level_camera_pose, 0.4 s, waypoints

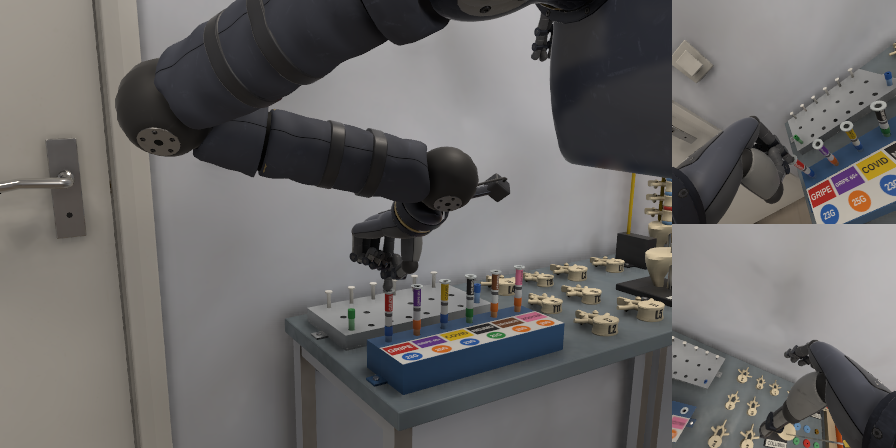R 375 -71 1022, 0 100 0, -31 0 95, 96, tips 15 -12 123, 21 106 124, 4 106 125, -13 107 122, -28 104 102. L 69 258 802, -10 97 20, 45 23 -86, 0, tips 21 -44 80, 17 -48 124, 6 -44 74, -10 -40 66, -22 -39 60. Camera 367, 0 21 98, 100 2 0
R594482506500600500469500595096t500500500i500500500m500500500r500500500l500500500 L517565451490597520545523414000t500500500i500500500m500500500r500500500l500500500

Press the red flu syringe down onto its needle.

L517569450490597520545523414000t500500501i499497501l500501501
